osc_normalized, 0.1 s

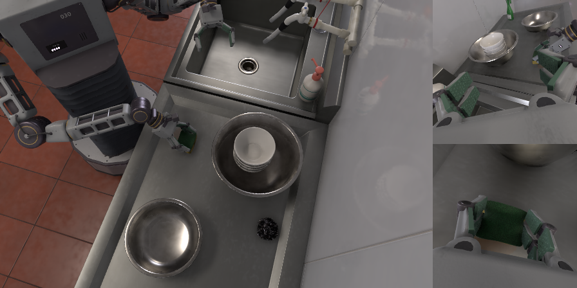R 567 243 19, 50 50 -71, 71 -71 -1, 73. L 376 481 240, 87 -27 -41, -30 -95 0, 112. Camera 1101 89 1226, -35 19 -92, 48 88 0

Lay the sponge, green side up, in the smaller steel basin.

[-0.027, -0.090, 0.001, 0.000, 0.000, 0.000, -0.24, 0.000, 0.000, 0.000, 0.000, 0.000, 0.000, -1.00]
